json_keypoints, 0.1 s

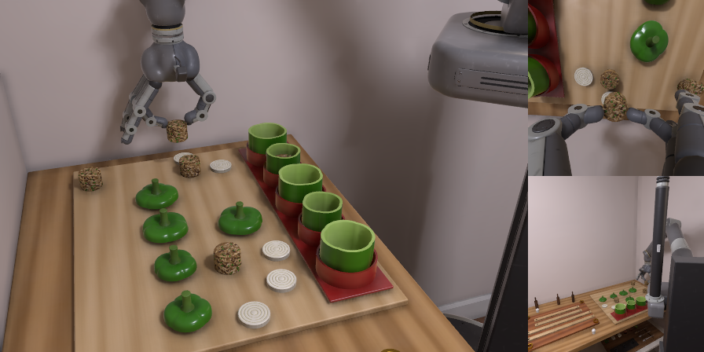R 646 182 116, 1 0 -100, 73 68 1, 34, tips 0 -31 158, 30 104 172, 0 27 160, -30 101 174. Base. Camera 62 1021 569, 36 -79 -50, -91 -41 -1
{"arm": {"points": [644.6, 181.8, 236.1, 626.1, 163.1, 116.0, 665.6, 200.2, 116.3], "thumb": [0.0, -30.8, 158.2], "index": [30.3, 104.2, 172.3], "middle": [0.0, 26.8, 160.1], "ring": [-30.3, 100.5, 174.0]}, "base": [0.0, 0.0, 0.000]}

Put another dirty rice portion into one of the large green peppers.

{"arm": {"points": [602.7, 154.3, 242.8, 587.7, 139.7, 123.0, 616.5, 167.0, 122.7], "thumb": [0.0, -27.8, 156.9], "index": [30.3, 103.5, 172.7], "middle": [0.0, 22.4, 157.9], "ring": [-30.3, 100.9, 173.4]}, "base": [0.3, 0.0, 0.000]}
